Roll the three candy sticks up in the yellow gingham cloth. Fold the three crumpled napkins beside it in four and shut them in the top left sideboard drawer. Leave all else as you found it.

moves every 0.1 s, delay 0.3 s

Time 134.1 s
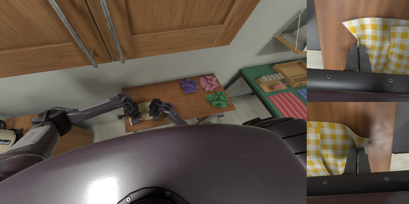C563 R502691314500600500521500402002e561623248 L468691308500600500479500598002e407594274 E488563

R498481508 L499482508
R498481511 L499482510
R498482513 L498483512
R497483515 L497484514e502489510
R496484517 L497485516e503483514
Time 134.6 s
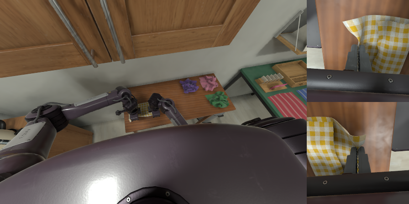C563 R501681318500600500521500402002e556623247 L467681312500600500480500598002e406590277 E488563

R496487519 L497487518e504481515
R496489521 L496490520e505485513
R497493522499500499500 L496493521499500500500
R496497522497500499500 L496496521497500499500
R496499522496500499500 L496498521496500499500
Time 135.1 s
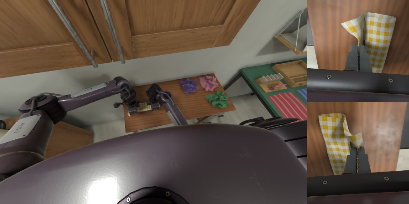C563 R499673328500600500521500402002e548623252 L465674321500600500479500598002e406582283 E488563

R495499522496500499500 L496500520496500499500
R496501521496500499500 L497502519496500499500
R496505518496500500500 L497504518496500500500
R497509516496501500500 L497508515496500500500
R498511514496500499500 L498511512496500499500e526497511
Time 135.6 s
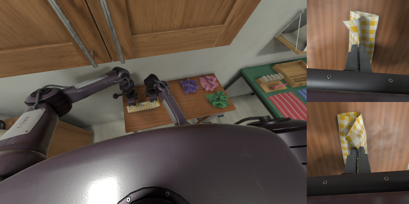C563 R497672341502600492521492403002e539619268 L463673334502600493480507598002e414579289 E488563

R498512511497500499500 L498512510496500499500
R499511509498500499500 L498510509
R499510506498500500500 L499510505498500500500
R499509504498500500500 L499509503498500500500
R500509503 L499507502
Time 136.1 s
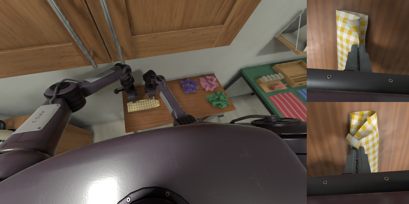C563 R495678349504599485521485403002e536615279 L461679341503599486480515597002e426578293 E488563

R501508502 L499507501
R500507501 L500507500500500500500
R500507500 L500506499
R500505500 L500503499
L499501498
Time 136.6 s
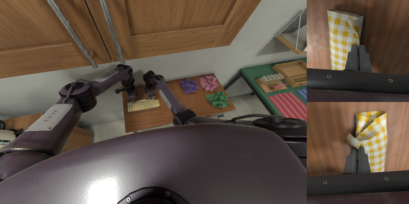C563 R494683351504598483521483404002e536613283 L461684344503599483480517596002e436580294 E488563

hold
hold
hold
hold
hold
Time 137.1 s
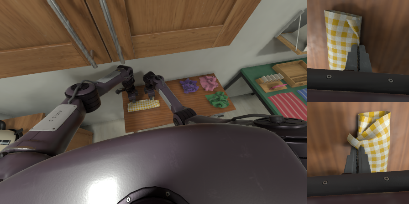C563 R494685351504599483521483404002e536612284 L461685344503599483480517596002e438581294 E488563

L500498496
hold
hold
hold
R501499499500500500512 L500498498500500500512
hold
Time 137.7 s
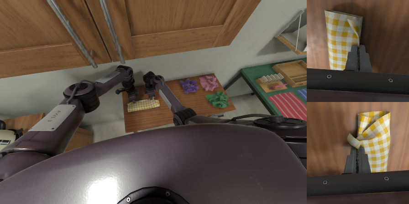C563 R494685351504599483521483404002e536612284 L461685344503599483480517596002e437581294 E488563

R500499500 L500499499
R500499501 L499499499
R500500501 L499499500
R499500502 L499499501
R499500504502500500500 L499499502502500500500
R499500506504500501500 L499500504504500501500
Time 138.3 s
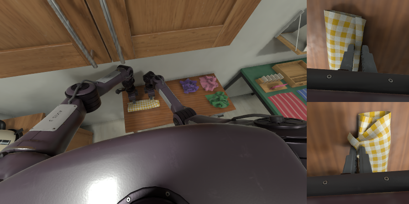C563 R494685352504598483521483404014e536612285 L460685344503599483480517596014e439581294 E488563

R498500508505500501500 L497500507506500501500
R497500510506500501500 L498499508506500501500
R499500509506500501500 L497499508505500501500
R499499506505500501500 L499499505505500501500
R499496501504500501500 L500496501504500501500
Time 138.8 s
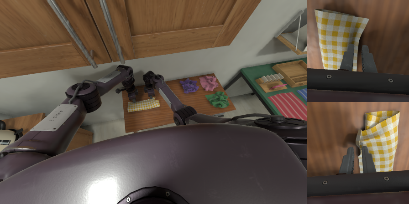C563 R493686356503599489521489403014e537611286 L460686348502599490480511597014e436581294 E488563

R499494497503500501500 L501493498503500501500
R498492494502500501500 L503491496503500500500
R498489492502500501500 L505489494502500500500
R499490491503500500500 L504490493502500500500
R500493491 L504492492502500500500
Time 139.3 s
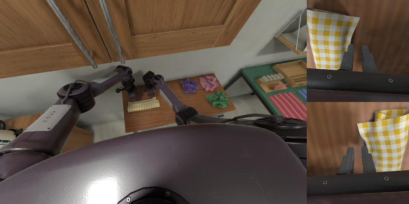C563 R493685358501600496521496402014e538613285 L459685350500600496480504598014e431580294 E488563

R501496489501500500500 L503495491
R502498487 L502498489
R504500485 L502500485
R504501483 L504500482
R504501481 L504500480
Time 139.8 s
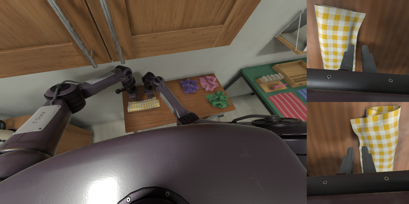C563 R492681353500600500521500402014e541617277 L462681347500600500480500598014e422579292 E488563

R504500481 L504501480
R503500488 L503500487
R501500495
hold
L500500499
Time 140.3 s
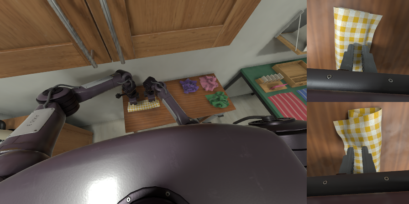C563 R494681344500600500521500402014e544620270 L464681338501600500480500598014e417581289 E488563

R500499500500500500503 L500500499500500500503
R500501500 L500502500
R499504501500500500505 L501504501501500501505
R499505502 L501505501
R499505502500500501503 L501505501500500500507
